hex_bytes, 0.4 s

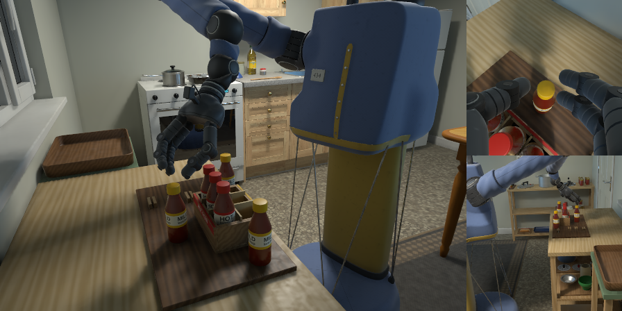R -127 255 628, -38 71 -59, -85 -1 53, 34, tips 0 -29 177, 15 28 178, -15 28 178. Base. Camera 443, -1 35 94, 100 3 0

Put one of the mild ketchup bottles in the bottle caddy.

73781D97380A81A80AC59800800800800800800800800800800800800
